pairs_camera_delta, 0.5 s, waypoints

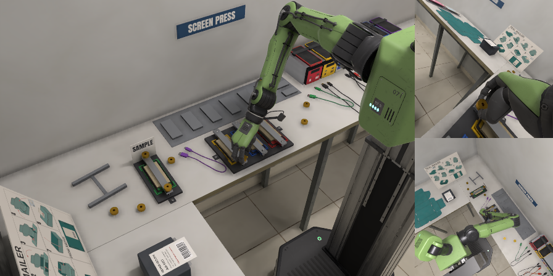R 128 66 1469, -3 72 69, -65 51 -56, 17, tips 12 32 124, 25 64 125, 5 64 124, -10 41 59. Base. Camera 1128, -1 -71 -70

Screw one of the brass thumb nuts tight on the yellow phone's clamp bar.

position x=+0 y=+2 z=-2 rotation rx=+0.0 ry=+16.5 rz=+13.4 grip=-16 thumb thumb_x=+8 thumb_y=+34 thumb_z=-16 index index_x=-4 index_y=-19 index_z=-7 middle middle_x=+0 middle_y=-14 middle_z=-6 ring ring_x=+0 ring_y=+2 ring_z=-3 | base forward=+0 left=+0 turn_left=+0.0
